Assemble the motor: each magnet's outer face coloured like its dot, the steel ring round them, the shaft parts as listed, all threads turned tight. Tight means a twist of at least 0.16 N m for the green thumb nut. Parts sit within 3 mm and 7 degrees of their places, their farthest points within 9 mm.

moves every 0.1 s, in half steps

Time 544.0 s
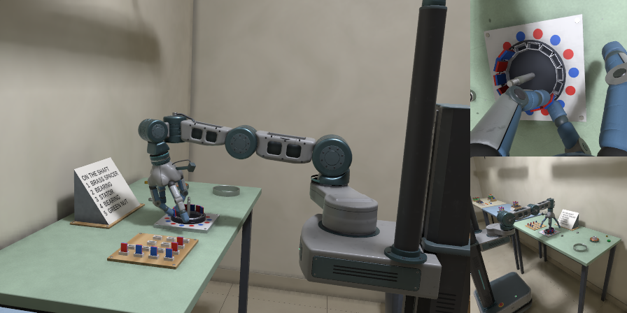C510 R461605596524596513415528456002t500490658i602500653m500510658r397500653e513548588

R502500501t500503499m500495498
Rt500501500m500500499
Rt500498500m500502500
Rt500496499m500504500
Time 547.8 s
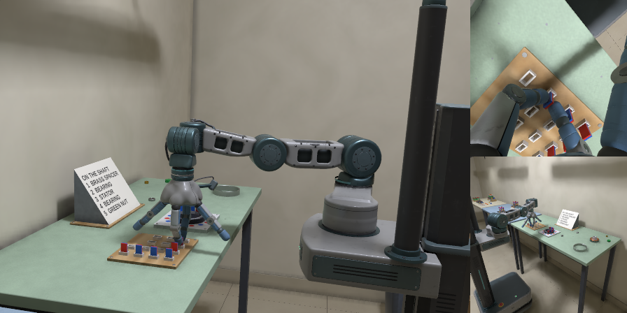C510 R473608540499600500480500402006t500487658i624500638m500512658r376500638e529552566

Rt500505500m500494500
Rm500496500
Rt500503498i499500500m500494497
R500500500t500505496i496500504m500491494r504500504
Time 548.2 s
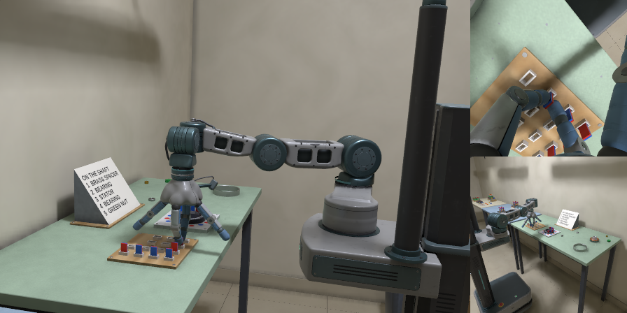C510 R473608540499600500480500402002t500489658i623500639m500510659r376500638e529552566

R500490500i493500506r507500506
R499478502t500507497i493500505m500490495r507500506
R499464508503502499500i493500505r507500505
R496456520503506499500i493500505r507500505
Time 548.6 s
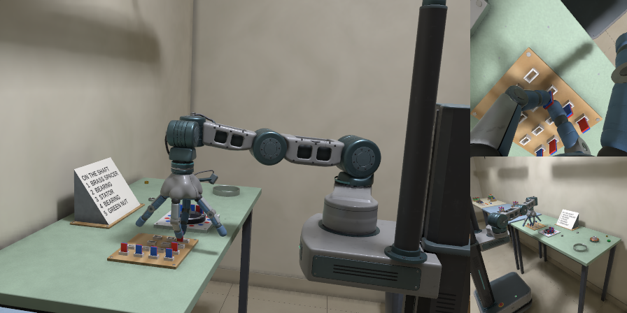C510 R472602542500600501479501402001t500490658i615500645m500510658r385500646e529548566

R491456548505514498500i493500505r507500505
R488464577510520497500i493500505r507500505
R484478597512526496500i493500505r507500504
R483490605513530495500i493500504r504500502
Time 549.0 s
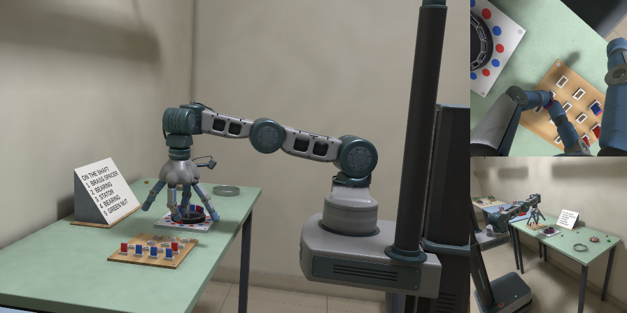C510 R469596558503600507464508407001t500490658i606500651m500510658r393500651e528540572

R482496612514530493500i496500502r503500502
R481500611514530493500r504500502
R482504607513528495500i498500501
R484506597510526496500
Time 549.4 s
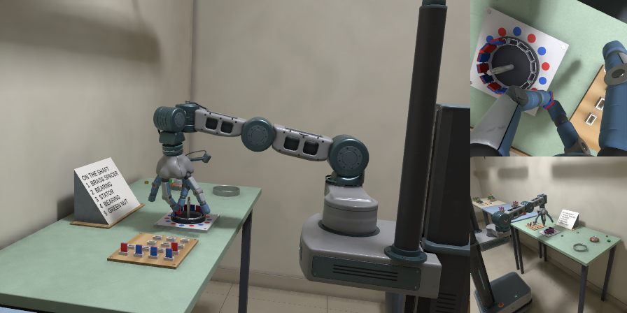C510 R466596581510598515446518418001t500490658i603500653m500510658r398500653e523541581

R487510575508518497500
R490514552505508498500
R496520526
R499520508502500501500
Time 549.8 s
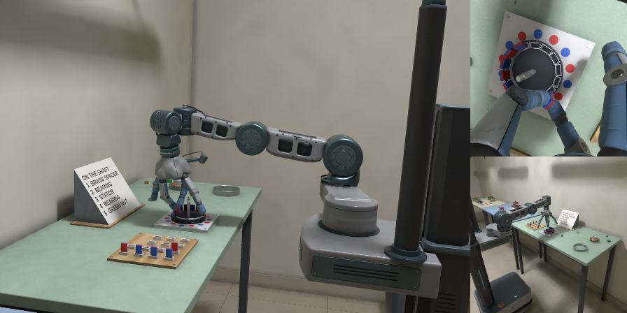C510 R464599591513598516441521422001t500490658i602500654m500510658r398500654e520544586

R500514500
hold
hold
hold
R500508500
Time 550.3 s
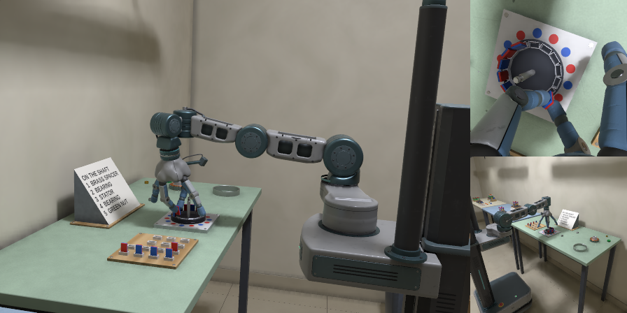C510 R464601591513598517441521422001t500490658i602500654m500510658r398500654e520547586

R500516500
R500518500e495512502
R501514498503500499500e487504501
R500510500505500498500e487504499
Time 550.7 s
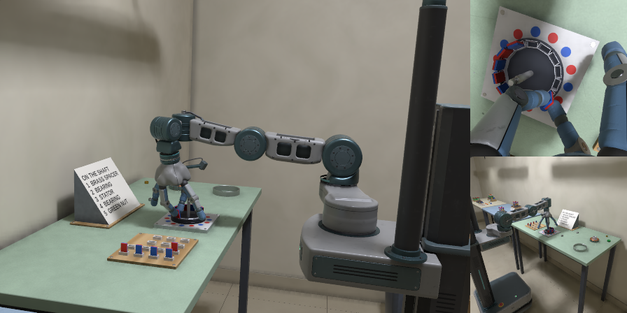C510 R464603591513598517441521422001t500490658i602500654m500510658r398500654e518549586

R501508503507500494500
R504506506507502494500
R503506503506500496500
R501502503503500497500
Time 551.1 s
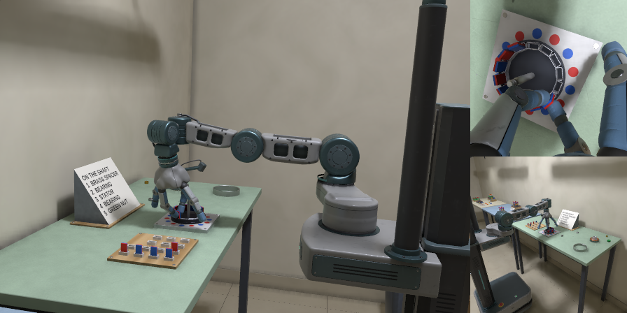C510 R464605591516596521441526423002t500489658i602500654m500510658r398500654e517550585

hold
R501500503
hold
hold
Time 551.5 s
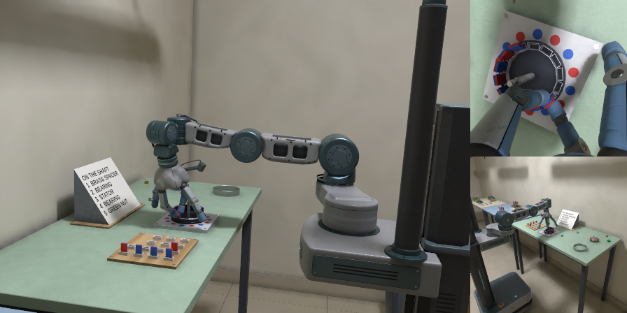C510 R464605591517596522442528423002t500489658i602500654m500510658r398500654e516550585

Rt500503498m500494497
Rt500501500m500501500
Rt500498500m500502500
Rt500496500m500504500
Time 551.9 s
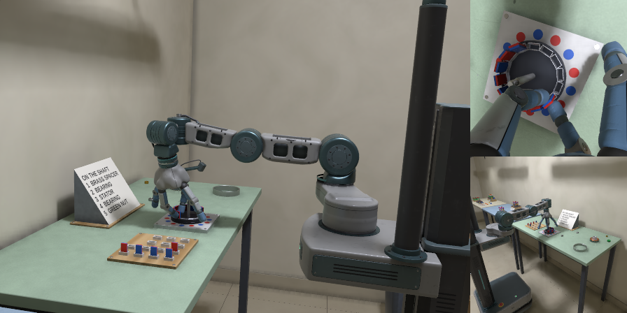C510 R464605591517596522442528423004t500488658i602500654m500511659r398500654e516550585

Rt500494499i506500496m500507499r494500496
Ri514500491m500506499r487500492
Rt500499499i517500489m500503499r486500491
Ri514500490r489500492
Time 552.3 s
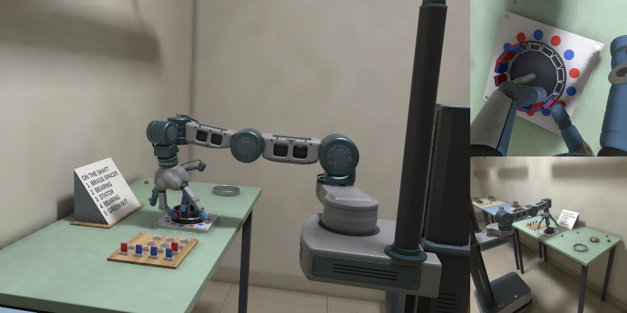C510 R465605592517596522442528424016t500483657i614500646m500517657r387500647e516550585

Rt500501500i509500493m500499500r490500493
Ri505500496r493500494
R500494500i503500497r495500496
R500482500r497500498
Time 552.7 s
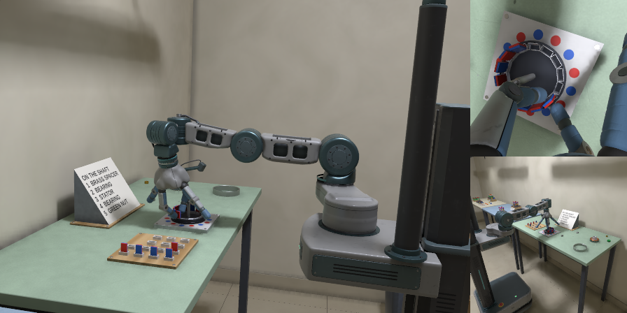C510 R464605592517596522442528424014t500484657i622500640m500517657r378500640e516550585

R500474496
R500476489i501500499
R499482471499498502500
R494486450497494503500
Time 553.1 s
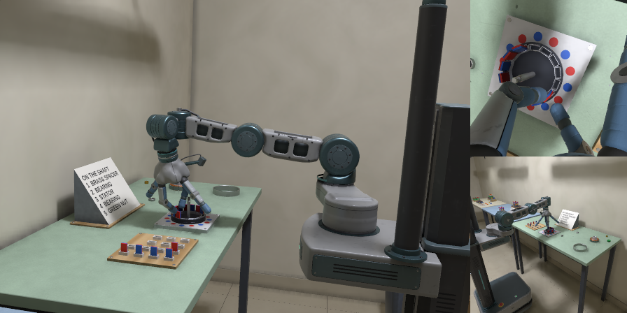C510 R464600589516596522442527423014t500484657i624500638m500517657r376500638e517545584

R494490426494488504500
R490494407491482505500
R492498399489480506500
R490500397489478506500
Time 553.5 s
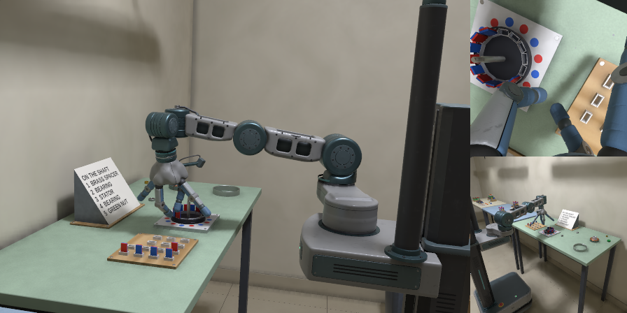C510 R463599571510598518450521416014t500484657i624500638m500517657r376500638e517543576

R490500397487478505500
R489498394487478505500
R489500396487480505500
R490500397487480505500
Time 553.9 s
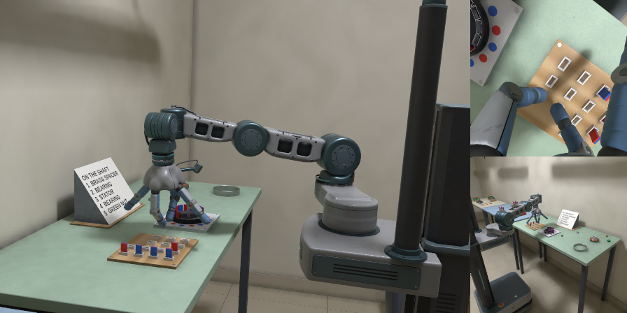C510 R461599552505599512462513408014t500484657i624500638m500517657r376500638e516542567

R490502399487480505500
R490504399488480504500
R491510410488482502500
R494516426490488503500
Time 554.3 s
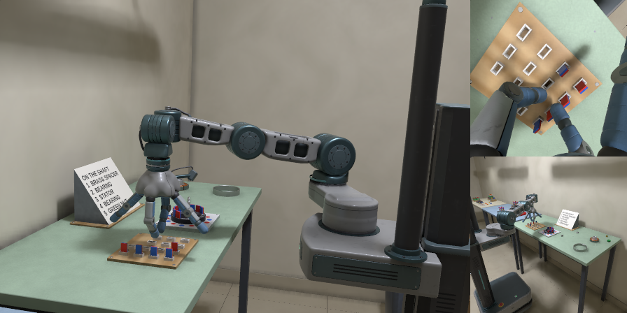C510 R459600528501600503477503403014t500484657i624500638m500517657r376500638e512543558

R496522451495494502500
R497528475
R497530490
R500526500
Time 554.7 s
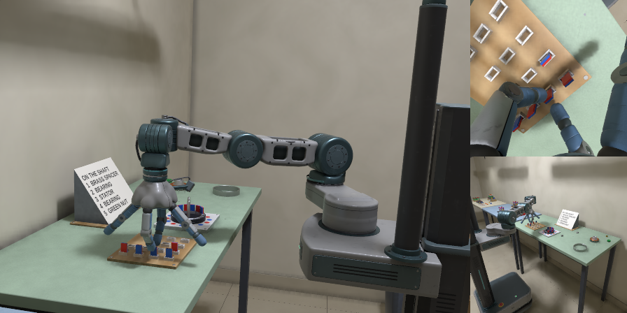C510 R458605521500600501480501402014t500484657i624500638m500517657r376500638e511549555

R502518501
hold
hold
hold
Rt500505500m500495500
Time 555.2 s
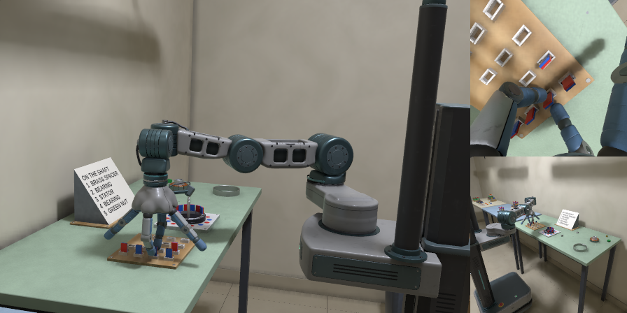C510 R458608521500600500480500402014t500484657i624500638m500517657r376500638e511552555

hold
Rt500505500m500495500
Rt500505500m500495500
Rt500505500m500495500
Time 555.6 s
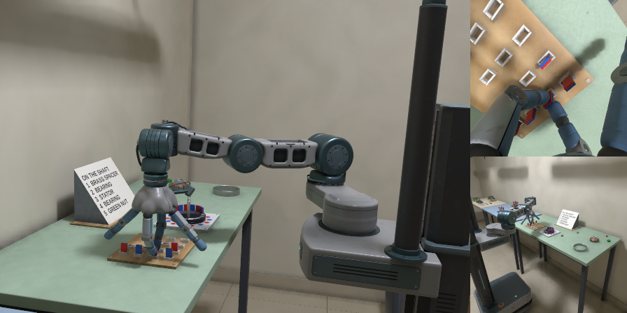C510 R458608521500600500480500402004t500489658i624500638m500512658r376500638e511552555

Rt500502498m500496497
Rt500504496i497500503m500491494r503500503
Ri493500506r507500506
R500494500t500506498i493500506m500491496r507500506
